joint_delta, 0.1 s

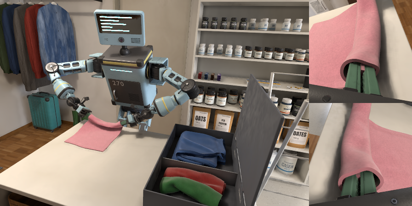R joints 110 57 -133 123 34 10 170, 367 -108 859, 15 88 -45, 86 11 49, 3. L joints 105 57 -125 123 35 4 171, 373 92 859, 17 -87 -46, -87 8 -48, 3. Torso joints 437. Base. Camera 1450 672 1467, -89 -28 -35, -32 95 4

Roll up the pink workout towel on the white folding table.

R466509546536575374458497 L416516604536644351380498 B500500500
